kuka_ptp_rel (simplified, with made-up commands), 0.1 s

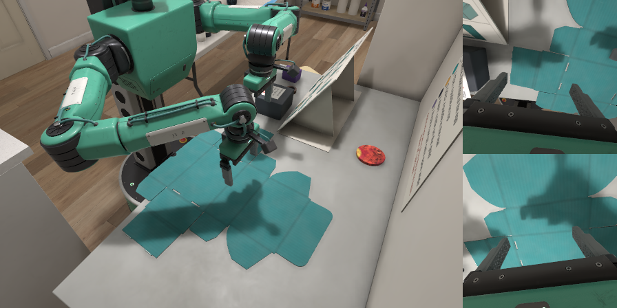R joints 94 46 -82 91 96 -96 46, 639 -266 114, 1 9 -100, -1 -100 -9, 110. L joints 97 6 -79 82 -84 103 -103, 573 -72 162, 0 0 -100, 0 -100 0, 110. Torso joints 473. Base. Camera 914 -712 689, -40 58 -71, 83 56 -1

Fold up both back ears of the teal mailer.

R: PTP_REL {A1 0.01, A2 -0.12, A3 -0.03, A4 -0.08, A5 -0.02, A6 -0.02, A7 0.03}
L: PTP_REL {A1 -0.04, A2 0.09, A3 0.01, A4 0.02, A5 0.00, A6 -0.02, A7 -0.07}
SET_base({forward -5.6, left -26.4, turn_left -0.35})
